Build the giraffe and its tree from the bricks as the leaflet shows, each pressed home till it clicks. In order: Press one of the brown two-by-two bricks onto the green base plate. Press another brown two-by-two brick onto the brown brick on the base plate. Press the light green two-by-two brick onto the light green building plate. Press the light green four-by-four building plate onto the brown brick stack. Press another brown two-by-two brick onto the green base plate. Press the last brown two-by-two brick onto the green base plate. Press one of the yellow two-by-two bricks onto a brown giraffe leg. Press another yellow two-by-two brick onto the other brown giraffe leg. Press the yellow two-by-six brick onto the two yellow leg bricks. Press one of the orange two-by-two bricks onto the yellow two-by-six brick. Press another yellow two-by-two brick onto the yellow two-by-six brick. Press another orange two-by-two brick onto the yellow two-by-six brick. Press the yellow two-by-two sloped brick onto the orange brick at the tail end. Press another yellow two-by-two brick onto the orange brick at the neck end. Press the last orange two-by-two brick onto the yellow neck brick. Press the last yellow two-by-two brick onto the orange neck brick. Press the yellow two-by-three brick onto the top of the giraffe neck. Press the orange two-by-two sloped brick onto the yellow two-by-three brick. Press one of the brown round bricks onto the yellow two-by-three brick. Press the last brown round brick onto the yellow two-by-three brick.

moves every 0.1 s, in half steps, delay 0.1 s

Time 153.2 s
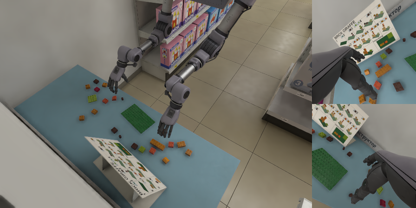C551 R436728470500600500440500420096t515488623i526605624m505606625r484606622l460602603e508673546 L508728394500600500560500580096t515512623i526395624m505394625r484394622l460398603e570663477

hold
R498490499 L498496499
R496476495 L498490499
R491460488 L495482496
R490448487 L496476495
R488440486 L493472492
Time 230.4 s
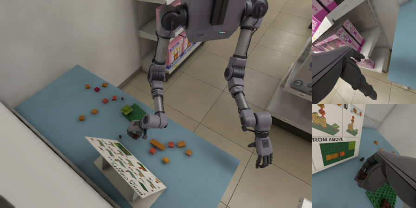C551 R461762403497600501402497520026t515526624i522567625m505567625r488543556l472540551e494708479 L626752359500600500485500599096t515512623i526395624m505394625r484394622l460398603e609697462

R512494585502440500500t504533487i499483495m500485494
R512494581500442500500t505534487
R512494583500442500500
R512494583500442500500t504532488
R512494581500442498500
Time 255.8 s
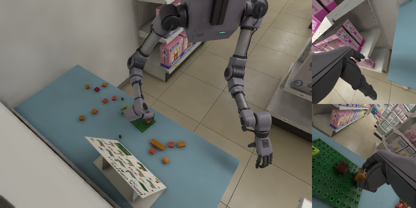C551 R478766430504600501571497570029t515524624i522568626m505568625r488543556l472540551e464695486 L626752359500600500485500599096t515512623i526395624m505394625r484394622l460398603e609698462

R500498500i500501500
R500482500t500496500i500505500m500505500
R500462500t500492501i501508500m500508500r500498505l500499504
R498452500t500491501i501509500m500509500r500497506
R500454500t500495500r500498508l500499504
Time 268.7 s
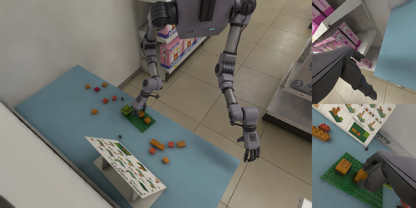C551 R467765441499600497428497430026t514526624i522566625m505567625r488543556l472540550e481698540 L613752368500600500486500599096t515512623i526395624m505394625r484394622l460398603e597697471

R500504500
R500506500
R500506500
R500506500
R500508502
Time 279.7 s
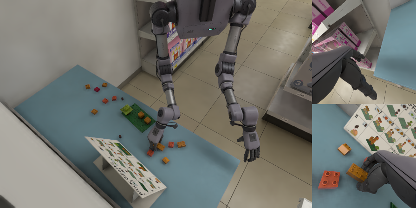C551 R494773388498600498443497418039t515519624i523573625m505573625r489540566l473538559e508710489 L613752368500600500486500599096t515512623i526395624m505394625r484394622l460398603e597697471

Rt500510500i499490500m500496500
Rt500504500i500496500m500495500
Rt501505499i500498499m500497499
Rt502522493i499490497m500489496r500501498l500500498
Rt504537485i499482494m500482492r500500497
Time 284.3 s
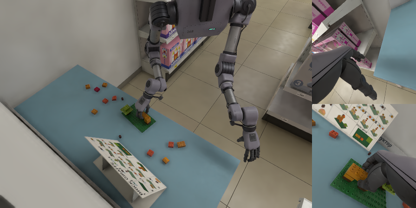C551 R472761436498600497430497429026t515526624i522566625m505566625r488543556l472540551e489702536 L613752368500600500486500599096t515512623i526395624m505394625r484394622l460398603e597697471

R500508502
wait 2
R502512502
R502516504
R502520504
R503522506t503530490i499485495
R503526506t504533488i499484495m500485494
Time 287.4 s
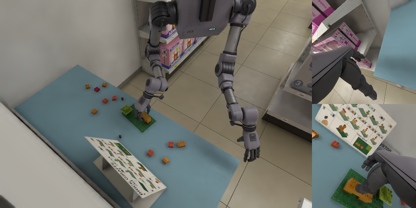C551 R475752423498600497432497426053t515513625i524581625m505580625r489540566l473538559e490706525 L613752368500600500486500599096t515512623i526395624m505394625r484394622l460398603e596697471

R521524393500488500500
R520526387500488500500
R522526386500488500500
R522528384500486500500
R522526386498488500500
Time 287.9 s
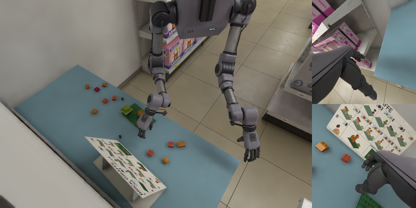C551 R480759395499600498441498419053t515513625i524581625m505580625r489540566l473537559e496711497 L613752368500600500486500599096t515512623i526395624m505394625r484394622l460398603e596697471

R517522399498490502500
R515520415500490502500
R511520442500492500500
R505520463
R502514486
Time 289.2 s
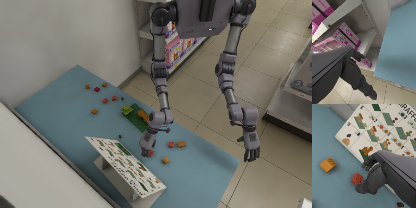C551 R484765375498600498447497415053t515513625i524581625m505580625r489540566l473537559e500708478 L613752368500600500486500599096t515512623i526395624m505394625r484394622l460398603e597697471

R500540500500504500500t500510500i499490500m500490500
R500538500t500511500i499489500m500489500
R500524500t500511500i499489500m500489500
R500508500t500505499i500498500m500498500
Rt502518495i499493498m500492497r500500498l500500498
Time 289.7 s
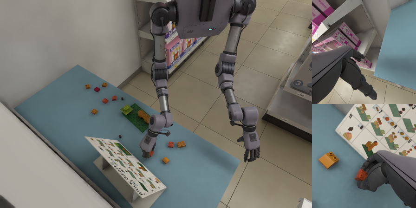C551 R484773374498600498445497416029t515524625i522567626m505568626r489540566l473537559e501708476 L613752368500600500486500599096t515512623i526395624m505394625r484394622l460398603e597697471

Rt504534486i499485495m500485493r500500497
Rt505541481i498480493m500481491l500500497
Rm500480491r500500497
Rt505540481i498477492m500478490r500500497l500500498
Rl500500498
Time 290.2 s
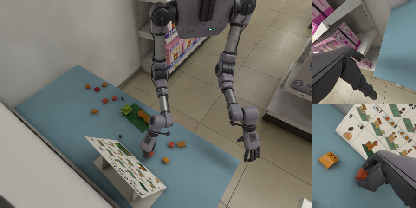C551 R484773375498600498445497416025t515528624i522568625m505568625r489540562l473537556e501708476 L613752368500600500486500599096t515512623i526395624m505394625r484394622l460398603e597697471

Rt504537484i498479493m500480492r500500497l500500498
Rt504534485i498480493m500481492l500501498
Rt503532487i499482494m500482493r500501497l500501498
Rt503530488i499483494m500483493l500501498
Rt503529489i499484495m500484494r500501498l500501498
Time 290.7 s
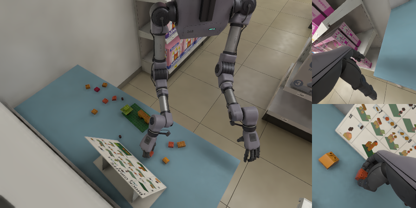C551 R484773375498600498445497416026t515527624i522568625m505568625r488541558l473538553e501708476 L613752368500600500486500599096t515512623i526395624m505394625r484394622l460398603e597697471

Rt503528490r500501498
R500498500i499485496m500485494r500501499l500501499
R500480500r500502499l500501499
R500462502
R499454510500502500500
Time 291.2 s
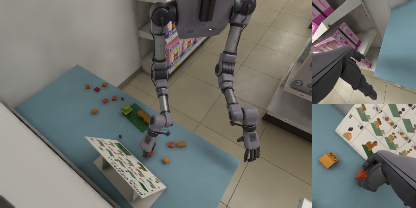C551 R484771375498600498445497416026t515527624i522567625m505567625r488543556l472540551e500708477 L613752368500600500486500599096t515512623i526395624m505394625r484394622l460398603e597697471

R499460524
R496468549500506500500t503527490
R493474571500508500500
R490476598500510500500
R489474616500512500500t504529490
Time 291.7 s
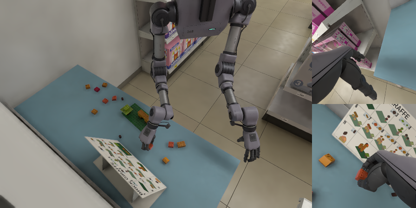C551 R483761386498600497442497419026t515527624i522567625m505567625r488543556l472540550e499711492 L613752368500600500486500599096t515512623i526395624m505394625r484394622l460398603e597697471

R488472625500514500500
R489472622502514500500
R489470620502512500500
R488474614502512500500
R490480596500510500500
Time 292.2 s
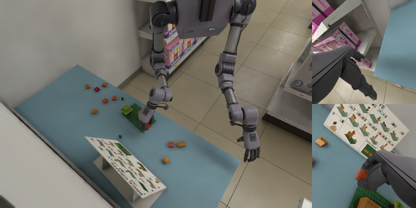C551 R480754417498600497433497426026t515527624i522567625m505567625r488543556l472540550e497708521 L613752368500600500486500599096t515512623i526395624m505394625r484394622l460398603e597697471

R493490571500508500500
R497506539
R498518518502502500500
R499518508
hold
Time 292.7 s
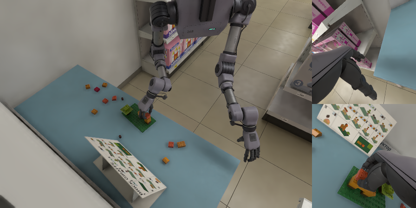C551 R478754430498600498429497429026t515527624i522567625m505567625r488543556l472540550e497705531 L613752368500600500486500599096t515512623i526395624m505394625r484394622l460398603e597697471

hold
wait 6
R500502502
R498504502498500498500
R498506502
R498506502
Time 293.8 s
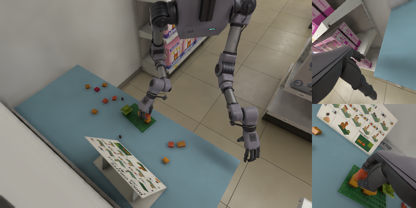C551 R478755431499600497429497429026t515527624i522567625m505567625r488543556l472540550e496705531 L613752368500600500486500599096t515512623i526395624m505394625r484394622l460398603e597697471

R500506500
hold
R500504500
R500506500
R500508502
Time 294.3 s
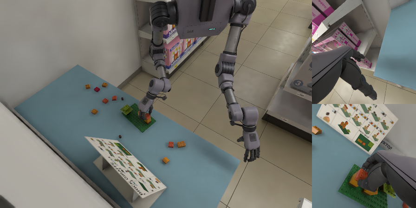C551 R478756431499600497429497429026t515526624i522567625m505567625r488543556l472540550e496704532 L613752368500600500486500599096t515512623i526395624m505394625r484394622l460398603e597697471

R500508502
hold
R500508502
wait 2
R502512504
R502516504t503530489i499484495
R501520504
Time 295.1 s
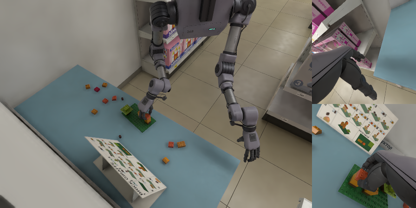C551 R478757431499600497429497429026t515526624i522567625m505567625r488543556l472540550e496704532 L613752368500600500486500599096t515512623i526395624m505394625r484394622l460398603e597697471

R501520504
Rt504531488m500485494
Rt504533487m500484494
Rt504534487i499484495
Rt504535486i499483495
Rt503527491i499487496m500487496
R501508504t501509498i500496499m500496499
R500498502t500499500i500501500m500501500
hold
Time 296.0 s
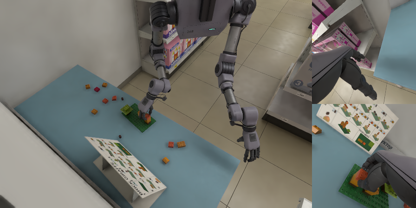C551 R478757431499600497429497429028t515525624i522568625m505568625r488543556l472540550e496704532 L613752368500600500486500599096t515512623i526395624m505394625r484394622l460398603e597698471

R500500500t500499500
Ri500501500m500500499
R500496500t500498500i500503500m500502500
R500478500t500493500i501507500m500507500r500499503l500499503
R500460500t500490500i501509500m500511501r500497506l500499504
R494448501500502500500t500490500i501510500m500511501r500497506l500499504
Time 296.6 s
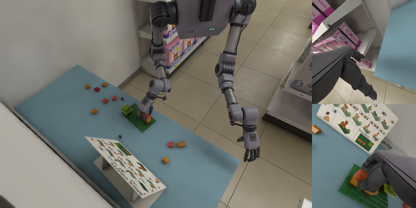C551 R478754431499600497429497429038t515520624i523573625m505573625r488543557l472539552e496704532 L613752368500600500486500599096t515512623i526395624m505394625r484394622l460398603e597697471

R484452504500506500500t500495500i501506500m500506500r500498506l500499505
R467464508500514500500m500502500r500500505l500499504
R449480513500520500500l500499504
R422498518502530500500r500500502
R400512525502540500500
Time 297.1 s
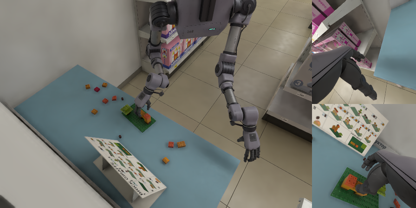C551 R470745433499600497422497437053t515513624i524581625m505581625r489540565l473538559e483702532 L613752368500600500486500599096t515512623i526395624m505394625r484394622l460398603e597697471

R383516529500548502500
R379516530500548502500
R379518530502550502500
R377518530502550502500
R375518530500550500500
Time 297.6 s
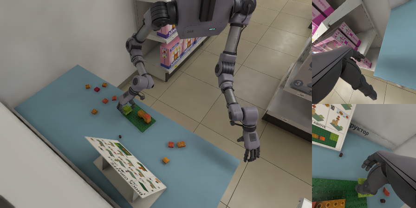C551 R440750440498600499403498475053t515513624i524581625m505581625r489540566l473538559e448686526 L613752368500600500486500599096t515512623i526395624m505394625r484394622l460398603e597697471

R377516530500550500500
R377516530500550502500
R377516530500550502500
R379518530502550500500
R377516530502550500500
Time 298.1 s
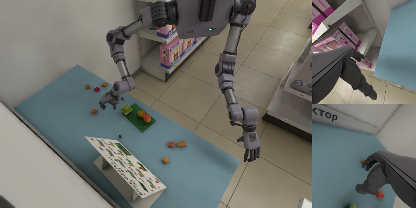C551 R408755448497600500402497519053t515513624i524581625m505581625r489540566l473538559e429667515 L613752368500600500486500599096t515512623i526395624m505394625r484394622l460398603e597697471

R386516527500546502500
R402514525500540502500
R428520519500532500500
R453524512500520500500
R479534507
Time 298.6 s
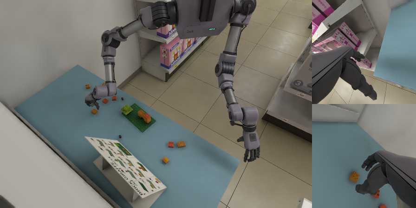C551 R383759454498600501415498552053t515513624i524581625m505581625r489540566l473538559e429669507 L613752368500600500486500599096t515512623i526395624m505394625r484394622l460398603e597697471

R494538503502502502500
R500528500
R502512500
hold
hold
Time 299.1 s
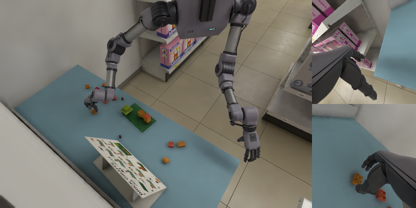C551 R382765455498600502416497554053t515513624i524581625m505581625r489540566l473538559e434677506 L613752368500600500486500599096t515512623i526395624m505394625r484394622l460398603e597697471

hold
hold
R502500498
hold
hold
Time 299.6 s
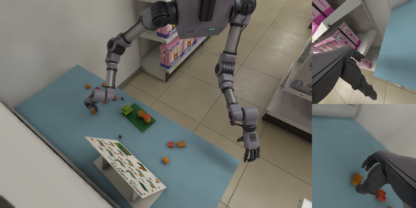C551 R382765455497600502416497554053t515513624i524581625m505581625r489540566l473538559e434677506 L613752368500600500486500599096t515512623i526395624m505394625r484394622l460398603e597697471

hold
hold
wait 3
R500516500t500504500i500497500m500497500
R500532498t500507500i499493500m500493500
R502540500t500510500i499490500m500490500
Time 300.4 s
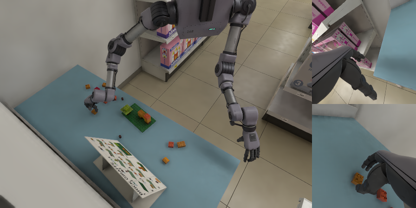C551 R382768454498600502416497554047t515516624i523578625m505578625r489540566l473538559e437680505 L613752368500600500486500599096t515512623i526395624m505394625r484394622l460398603e596697471

R502538500t500511500i499489500m500489500
R500524500t500511500i499489500m500489500
Rt500503499i500498499m500498499
Rt502516495i499492498m500492497r500500498l500500498
R502502500t504533487i499485495m500485493r500500497
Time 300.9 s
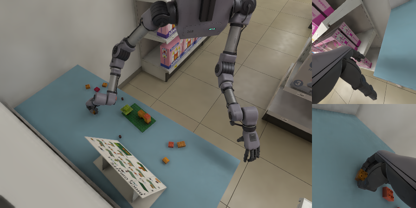C551 R382773454497600502416497554028t515525624i522568625m505568625r489540566l473538559e441685502 L613752368500600500486500599096t515512623i526395624m505394625r484394622l460398603e597697471

Rt505540481i498480493m500480491l500500497
Rt505538482r500500497
Rt505539482i498477492m500478491r500500497l500500498
Rl500500498
Rr500500497l500500498
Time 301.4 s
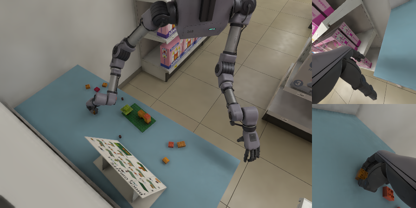C551 R382773454497600502416497554025t514527624i522567625m505568625r489540561l473538555e441685502 L613752368500600500486500599096t515512623i526395624m505394625r484394622l460398603e597697471

Rt505537484i498480493m500480491l500501498
Rt505534486i498481494m500482492r500501497l500501498
Rt504532487i499482494m500483493l500501498
Rt504531488i499483495r500501498l500501498
Rt504529489i499484495m500484494r500501499
R500498500t504528490m500485494r500501499l500501499
R500482500i499485495r500501499
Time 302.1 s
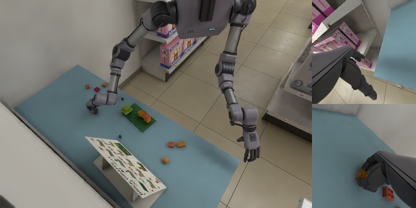C551 R382773454497600502416497554026t514527624i522567625m505568625r488542557l472539551e441685502 L613752368500600500486500599096t515512623i526395624m505394625r484394622l460398603e597697471

R500464500500498500500t504528490r500501499
R506454497500496500500
R518458496500492500500t504529489i499484495
R543468492500482498500t504531488m500484493
R567476489500472498500
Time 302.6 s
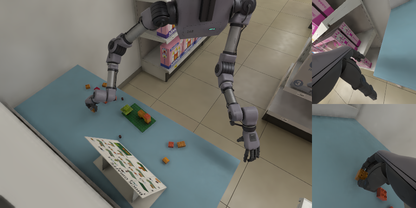C551 R384764454497600502413496550026t515527624i522567625m505567625r488543556l472540551e433675509 L613752368500600500486500599096t515512623i526395624m505394625r484394622l460398603e597697471

R591478484500462500500t504532487i499483494
R610474478500454500500m500483493
R618474477500450500500
R620472477500448498500t504533487
R620472479500448498500
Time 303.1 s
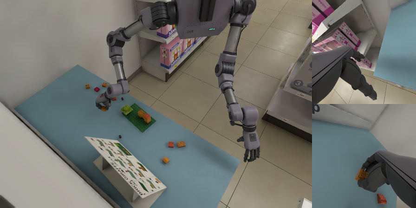C551 R410757449496600500401496515026t515527624i522567625m505567625r488543556l472540551e435674520 L613752368500600500486500599096t515512623i526395624m505394625r484394622l460398603e597697471

R620472477500448500500
R620474477500448500500
R624474474500448498500
R624472476500448498500
R618472477500450500500
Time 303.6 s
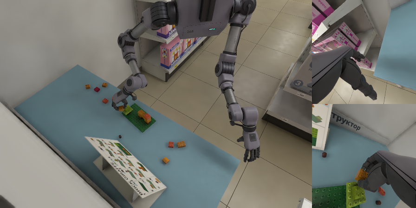C551 R441750443497600499405497469026t515527624i522567625m505567625r488543556l472540551e454688532 L613752368500600500486500599096t515512623i526395624m505394625r484394622l460398603e597697471

R616472477500450500500
R606478478498454500500t504532488i499483495
R587488483498462500500
R563502488500472498500
R541520491500482498500
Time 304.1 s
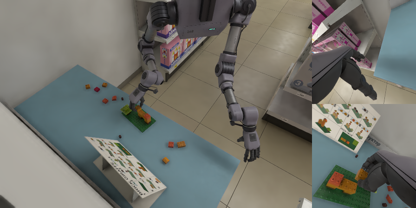C551 R468745438496600498424496435026t515527624i522567625m505567625r488543556l472540551e483700537 L613752368500600500486500599096t515512623i526395624m505394625r484394622l460398603e597697471

R526536495500488498500
R514546498t503531488i499484495m500484494
R506546499500498500500
R500528500
R500512500
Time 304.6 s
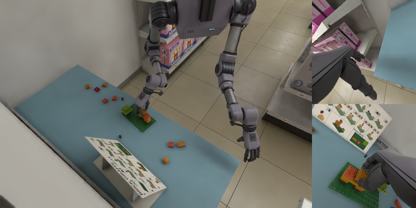C551 R473754437497600498429496430026t514527624i522567625m505567625r488543556l472540551e489701537 L613752368500600500486500599096t515512623i526395624m505394625r484394622l460398603e597697471

Rt504530489m500484493
hold
hold
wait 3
R500502500
R500504498500500498500
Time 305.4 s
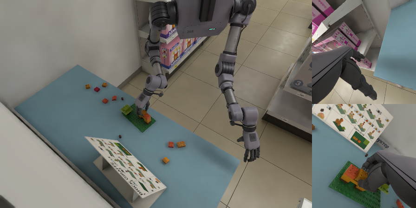C551 R473754437497600498429496430026t514527624i522567625m505567625r488543556l472540551e489701537 L613752368500600500486500599096t515512623i526395624m505394625r484394622l460398603e597697471

R500506498
R500506498
R500506500
R500506500
R500506500
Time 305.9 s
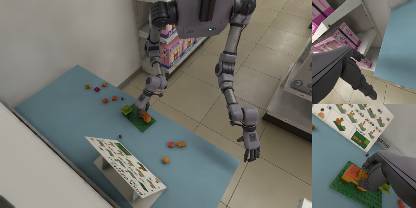C551 R473756437498600497429497430026t514527624i522567625m505567625r488543556l472540551e488701537 L613752368500600500486500599096t515512623i526395624m505394625r484394622l460398603e597697471

R500506500
R500508502
R500510502
hold
hold
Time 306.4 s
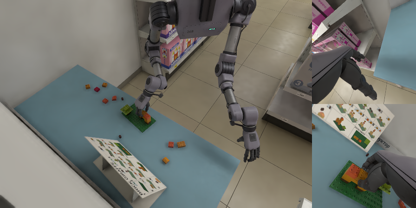C551 R473757437498600497429496430026t514526624i522567625m505567625r488543556l472540551e489701537 L613752368500600500486500599096t515512623i526395624m505394625r484394622l460398603e597697471

R502512502t504531488m500485494
R502516504
R502518504
R502518504
R502518504t505532488i499483495m500484494
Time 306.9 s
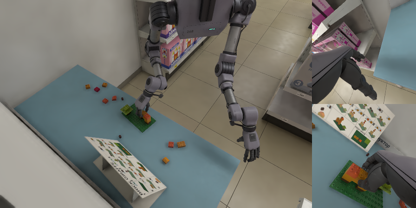C551 R473757436498600497429496430026t514526624i522567625m505567624r488543556l472540551e489701537 L613752368500600500486500599096t515512623i526395624m505394625r484394622l460398603e597697471

Rt504533487
Rt504535486m500484493
hold
R502516504t503527491i499487496m500487495
R500508502t501509498i500495499m500495499
R500498502t500499500i500501500m500500501
R500498502
Rt500499500i500501500m500501500
R500500500m500501499
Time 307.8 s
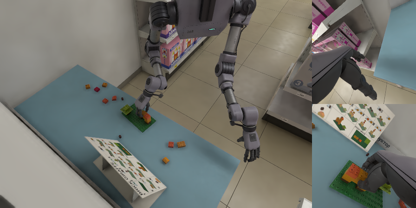C551 R473757437498600497429497430030t514524624i522569625m505568625r488543556l472540551e489701537 L613752368500600500486500599096t515512623i526395624m505394625r484394622l460398603e597698471

R500496500t500498500i500503500m500503499
R500480500t500494500i501507500m500507500r500499503l500499502
R500460500i501506500m500506500r500499505l500499504
R501450496500498500500t501497500i500503500m500503500r500499505l500499504
R505450493500492500500r500499506l500499505
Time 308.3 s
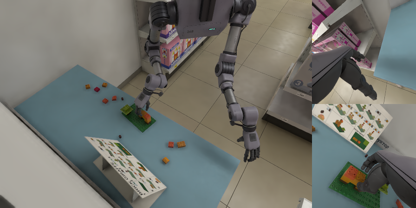C551 R473750437498600497429497429042t514518624i523575625m505575625r488542560l473539555e488701537 L613752368500600500486500599096t515512623i526395624m505394625r484394622l460398603e597697471

R510462487500484500500r500499505l500499504
R516478482500476500500r500499504l500499503
R525496473500464500500l500499502
R532506464500454500500
R537512459500446500500r500500501l500500501
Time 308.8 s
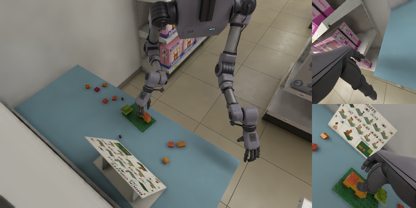C551 R478746431498600497450497414041t515519624i523575625m505575625r489540565l473537559e487702535 L613752368500600500486500599096t515512623i526395624m505394625r484394622l460398603e597697471

R539512457500442500500
R539514455500440500500
R537514455498440500500
R539514455500440498500
R539512455500440498500
